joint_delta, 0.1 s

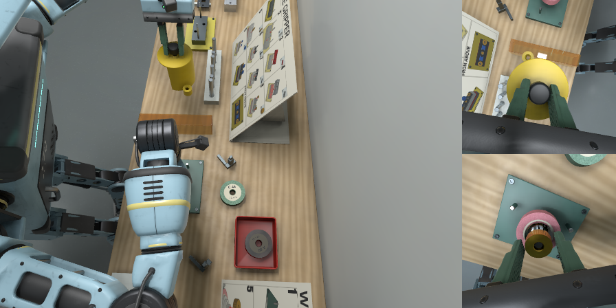R joints 111 34 -83 120 -90 96 64, 399 -114 94, 0 -1 -100, 38 -93 0, 44. L joints 115 43 -61 104 111 -101 147, 449 159 253, -7 -34 -94, -98 20 0, 27. Torso joints 430. Camera 480 -383 777, 10 40 -91, 98 -18 3

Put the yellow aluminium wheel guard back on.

R496499505501497505232500 L501500501500500500500473
